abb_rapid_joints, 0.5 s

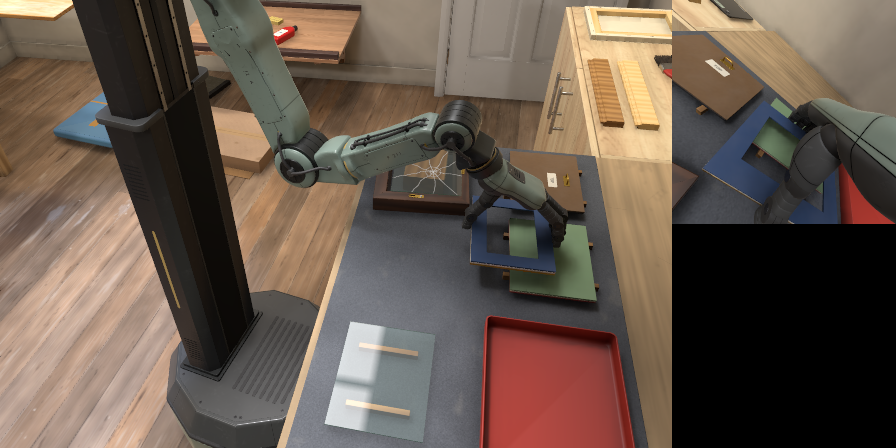R joints 4 17 106 9 -86 -15, 658 12 62, 1 -3 -100, 97 23 1, 115, tips 19 -26 140, 28 136 143, 5 135 144, -16 135 141. Torso joints 714. Base. Camera 691 -870 831, -31 68 -67, 92 38 -4
MoveAbsJ [3.6,16.6,105.9,8.8,-86.1,-15.1], vmax, fine, tool0;
g_MoveTo 115.2;
Set_thumb [19.4,-26.4,140.3];
Set_index [27.8,136.3,142.7];
Set_middle [4.5,134.9,143.9];
Set_ring [-15.9,134.9,140.5];
Set_torso [713.8];
Set_base [0.0,0.0,0.0];

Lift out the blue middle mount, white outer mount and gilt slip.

MoveAbsJ [9.6,27.3,86.2,12.1,-77.4,-21.2], vmax, fine, tool0;
Set_thumb [19.0,9.4,149.3];
Set_index [27.0,111.4,149.3];
Set_middle [4.9,122.9,146.2];
Set_ring [-15.9,129.7,142.2];
Set_base [0.2,0.0,0.0];
